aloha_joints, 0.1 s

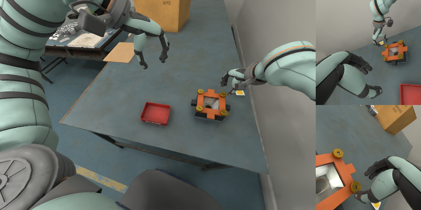R joints 83 55 -54 108 85 -87 69, 580 -88 117, 0 0 -100, 89 45 0, 39, tips 13 15 105, 18 65 106, 3 67 105. L joints 94 79 -34 126 131 -100 64, 441 154 299, 0 0 -100, -75 66 0, 39, tips 13 -14 105, 18 -66 106, 3 -67 105. Torso joints 133. Base. Camera 214 33 465, 49 29 -82, 36 -92 -11
[1.644, 1.387, -0.586, 2.198, 2.282, -1.744, 1.121, 0.49, 0.013, -0.014, 0.105, 0.018, -0.066, 0.106, 0.003, -0.067, 0.105, 1.450, 0.957, -0.939, 1.892, 1.491, -1.514, 1.208, 0.48, 0.013, 0.015, 0.105, 0.018, 0.065, 0.106, 0.003, 0.067, 0.105, 0.133, 0.000, 0.000, 0.000]

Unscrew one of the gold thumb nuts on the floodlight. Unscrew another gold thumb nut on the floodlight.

[1.522, 1.255, -0.533, 2.168, 2.247, -1.708, 0.889, 0.41, 0.013, -0.024, 0.102, 0.018, -0.057, 0.104, 0.003, -0.062, 0.104, 1.452, 0.958, -0.938, 1.892, 1.494, -1.515, 1.209, 0.37, 0.014, 0.027, 0.102, 0.018, 0.055, 0.104, 0.003, 0.061, 0.104, 0.132, 0.000, 0.000, 0.000]
